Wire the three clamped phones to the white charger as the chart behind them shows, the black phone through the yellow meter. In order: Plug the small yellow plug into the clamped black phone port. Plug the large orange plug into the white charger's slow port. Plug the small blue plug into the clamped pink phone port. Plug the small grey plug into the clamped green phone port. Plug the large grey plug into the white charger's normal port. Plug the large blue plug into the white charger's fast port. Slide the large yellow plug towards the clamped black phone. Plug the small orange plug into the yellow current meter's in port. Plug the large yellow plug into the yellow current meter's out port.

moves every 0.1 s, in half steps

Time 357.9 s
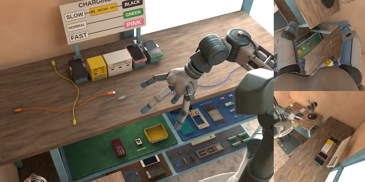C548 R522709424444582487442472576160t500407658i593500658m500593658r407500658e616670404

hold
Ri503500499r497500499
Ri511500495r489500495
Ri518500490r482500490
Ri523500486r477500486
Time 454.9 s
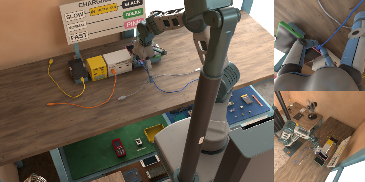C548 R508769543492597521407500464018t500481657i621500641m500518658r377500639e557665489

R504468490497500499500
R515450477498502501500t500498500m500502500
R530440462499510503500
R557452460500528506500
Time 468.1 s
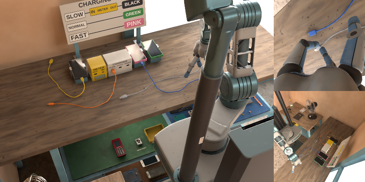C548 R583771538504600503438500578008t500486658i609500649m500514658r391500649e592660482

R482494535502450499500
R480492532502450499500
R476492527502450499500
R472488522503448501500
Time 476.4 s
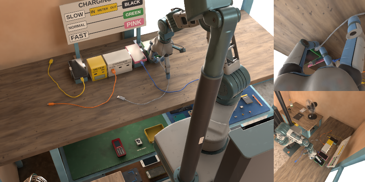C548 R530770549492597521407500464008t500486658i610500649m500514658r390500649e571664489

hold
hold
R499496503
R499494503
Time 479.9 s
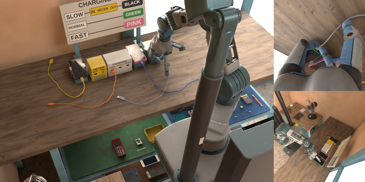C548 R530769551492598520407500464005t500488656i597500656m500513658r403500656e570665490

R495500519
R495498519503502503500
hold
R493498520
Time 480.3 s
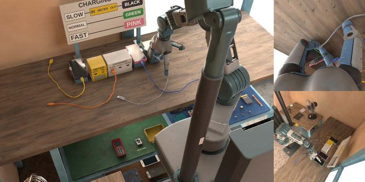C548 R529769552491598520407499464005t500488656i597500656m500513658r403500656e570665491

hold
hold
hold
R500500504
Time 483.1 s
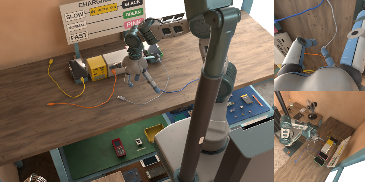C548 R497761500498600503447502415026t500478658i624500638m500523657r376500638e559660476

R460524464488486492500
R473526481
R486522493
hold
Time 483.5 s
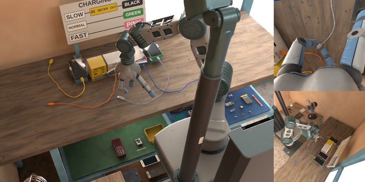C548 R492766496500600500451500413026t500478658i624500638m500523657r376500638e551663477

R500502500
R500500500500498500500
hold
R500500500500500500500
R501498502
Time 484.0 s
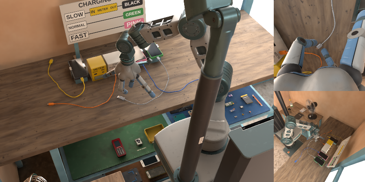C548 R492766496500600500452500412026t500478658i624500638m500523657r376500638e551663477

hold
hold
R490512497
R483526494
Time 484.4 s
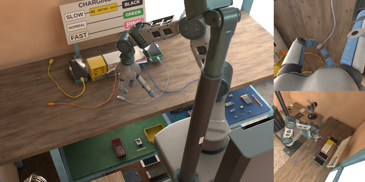C548 R492766496500600500451500413026t500478658i624500638m500523657r376500638e550663478

R475534491
R475536491
R477536492
R478536494503500501500
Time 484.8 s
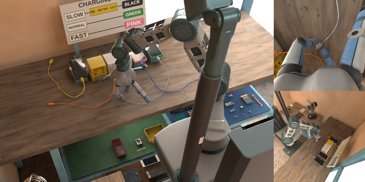C548 R487774494501600499451500413026t500478658i624500638m500523657r376500638e543666478

R485530495
R495522498
R500510500
R500504500
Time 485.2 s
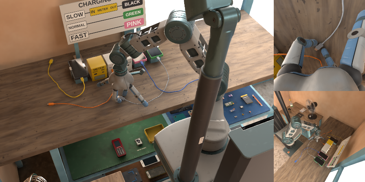C548 R485778494500600501451501413025t500478658i624500638m500523657r376500638e539668478

hold
Rt500499500
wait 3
R500500500t500505500m500496500
hold
Rt500505500m500496500
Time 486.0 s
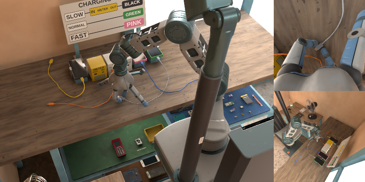C548 R485778494500600501451501413019t500482657i624500638m500519657r376500638e539668478

Rt500505500m500496500
Rt500505500m500496500
Rt500505500m500496500
Rt500501499m500499499
Rt500501498i498500502m500497498r502500502
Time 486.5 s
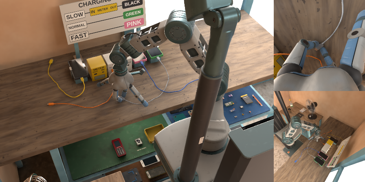C548 R485778494500600501451501413012t500486658i624500638m500517658r376500638e539668478

Ri497500502r503500503
Rt500502499i497500503m500497499r503500503
Ri497500503
Ri496500504r502500501
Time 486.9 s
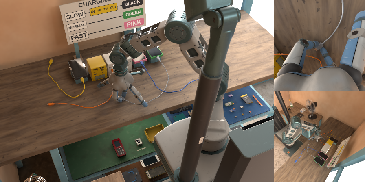C548 R485778494500600501451500413012t500485657i621500641m500516657r379500641e539668478

Ri498500502r501500501
Ri500500499r502500501
R501492502t500503499i500500499m500496498r505500504
R501474502i499500500
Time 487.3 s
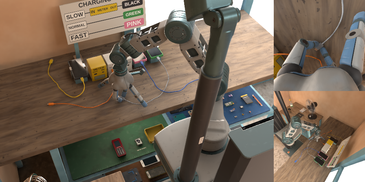C548 R485778494500600500451500413012t500485657i619500642m500517657r381500643e539668478

R508458516502500506500i497500502r505500504
R520448539508500514500i495500504r504500503
R533448560510500520500i496500503r503500502
R534452570511500522500i495500504r503500502
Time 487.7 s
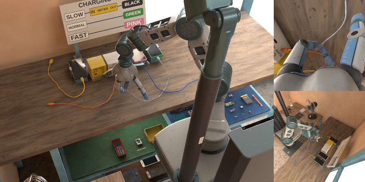C548 R488768501492600505451500413012t500486657i615500645m500516657r387500647e550663478

R536458574510498520500
R535464578509496518500
R536468580509494518500
R534468581509492518500
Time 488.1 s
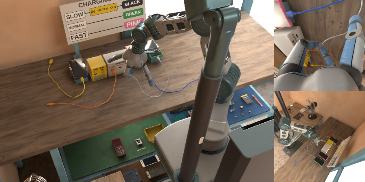C548 R495760517478597511454499411012t500486657i612500648m500516657r388500648e564661479

R536468580508490516500
R537470582508490516500
R522478577508492514500
R496490566506494510500
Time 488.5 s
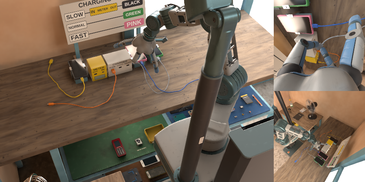C548 R501754532467593514459500409012t500486657i612500648m500516657r388500648e571661482

R477502550503498507500
R467510530501500504500
R476510516
R486506503
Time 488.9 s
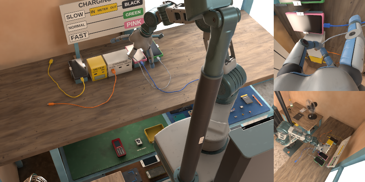C548 R496755541463592515461500408012t500486657i612500648m500516657r388500648e567663487

hold
hold
hold
hold
R501502502
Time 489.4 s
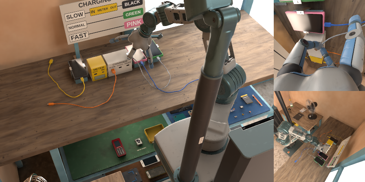C548 R495755541463592516461500408012t500486657i612500648m500516657r388500648e567663488

R503504501500498500500
R503506501
R500508500
R500508500i501500499r499500499
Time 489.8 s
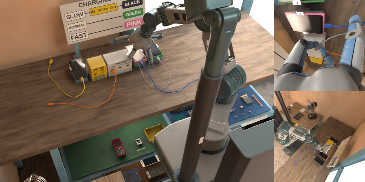C548 R496757542463592515462500408012t500486657i612500648m500516657r388500648e566664488

R500506500
R500506500
R502508499
R500508500
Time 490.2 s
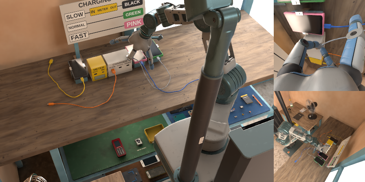C548 R495758542463592515462500408011t500486657i613500647m500516657r387500647e566664488

R502508499
R502508499
R502508499
hold
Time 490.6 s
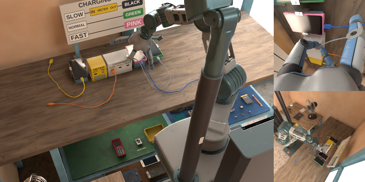C548 R496758542463591516462500408012t500486657i613500647m500516657r387500647e566664488

hold
hold
R501506497
hold
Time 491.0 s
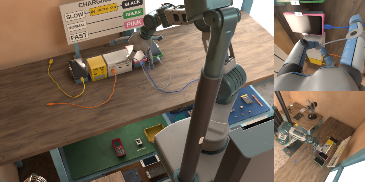C548 R496758542463592516462500408012t500486657i613500647m500517657r387500647e566664488

R502506499
hold
hold
hold
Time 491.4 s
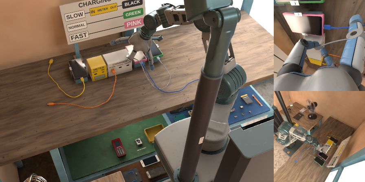C548 R496759542463592516462500408012t500486657i613500647m500517657r387500647e566664489

R510494492500506500500m500495498
R521488483499514498500i498500501r501500501
R532486472499528498500i498500502m500494498r502500502
R529492465499540498500i498500502r503500502
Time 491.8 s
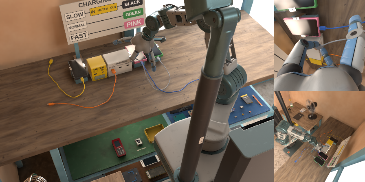C548 R500757539465592519452500412012t500485657i611500648m500517657r388500648e569662484

R506502461499546498500i498500501
R477508459499546498500e480500476
R457514461499546496500
R450514462499546496500
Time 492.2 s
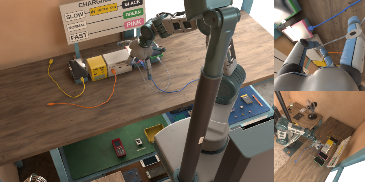C548 R498758531474592528426500433012t500485657i609500649m500517657r391500649e566661479

R442516463499546498500
R444520466499544498500
R458534482499532498500
R475542501500518500500
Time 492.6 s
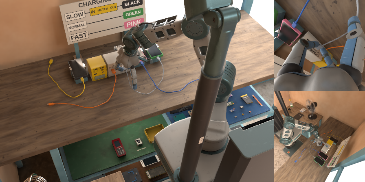C548 R487763525485593534410500457012t500485657i609500649m500517657r391500649e552663478

R488538513500506500500
R493524514
R495512509
hold
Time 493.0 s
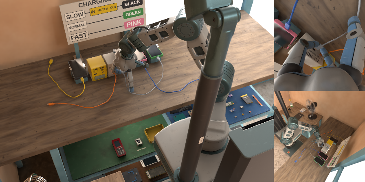C548 R485769527486593534408501460012t500485657i609500649m500517657r391500649e547666480

R503500501
hold
hold
hold
R501498502
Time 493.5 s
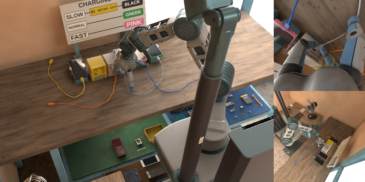C548 R485769527485593534409500460012t500485657i609500649m500517657r391500649e547666480

R500496506
R498496507
R498498507498500501500
R498502505
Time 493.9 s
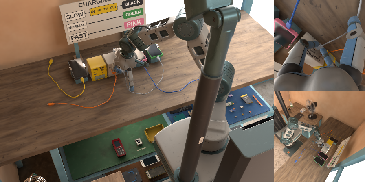C548 R485768528485593533409500459012t500485657i609500649m500517657r391500649e547666481

R498502505
R497502503
R496502501
R496502501
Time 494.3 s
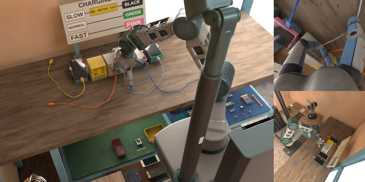C548 R485769529485593533409500460012t500485657i609500649m500517657r391500649e546667481

R496502501
hold
hold
R501500502
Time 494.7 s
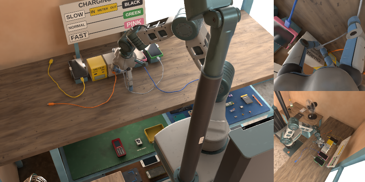C548 R484769529485593533409500460012t500485657i609500649m500517657r391500649e546667481

hold
hold
hold
R501502502507500502500t500506497i501500500m500491496r499500500
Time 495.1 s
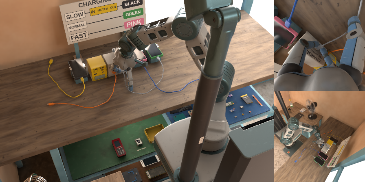C548 R484769529485593533409500459012t500485657i609500649m500517657r391500649e546667481

R503504501512500504500t500514493m500480489
R501504502510500504500t500522487i498500502m500469479r503500502
Rt500524484i494500504m500464474
Rr505500503
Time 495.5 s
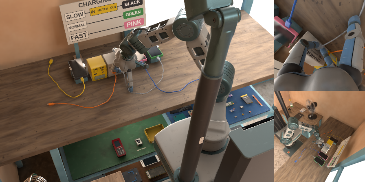C548 R485769530483591538409500459009t500487656i610500649m500516657r392500650e546667480

Rr506500503
Rr506500503
Rr506500503
Ri494500504r506500503
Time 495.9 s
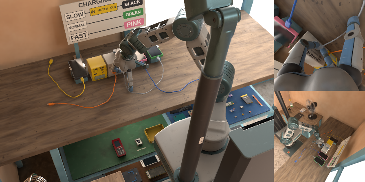C548 R485769530483591538409500459009t500488656i609500650m500516657r398500653e546667480

hold
hold
R500502504i497500502
Ri498500501
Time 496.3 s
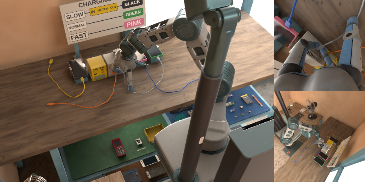C548 R484769530483591538409500459009t500488656i608500651m500516657r399500654e546667480

R498502507
R498502507
R497502510i497500502
hold
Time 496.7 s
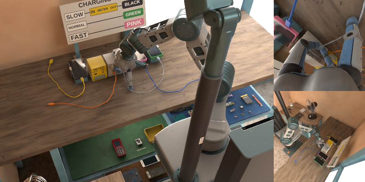C548 R484769530483591538409500459009t500488656i607500651m500516657r400500654e546667480

hold
R497504510i499500501
R496504512
R495504515i501500499
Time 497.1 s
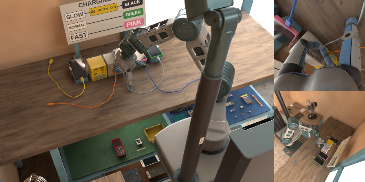C548 R484769530483591538409500459009t500488656i607500652m500516657r400500655e546667480

R495504519i503500498
R495504521
R494504522
R494504524
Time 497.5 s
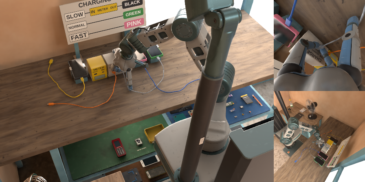C548 R484769531483591538409500459009t500488656i609500650m500516657r400500655e545667481

R493504524
R493506524
R495504519
hold
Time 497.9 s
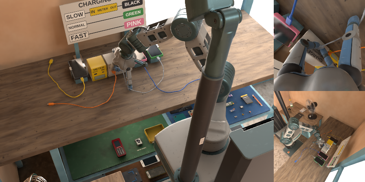C548 R483769532483591538409500459009t500488656i610500649m500516657r400500655e545667481

hold
R498502507
R499500498t500522486i501500499
R499500496t500515491i505500497m500472482r496500498
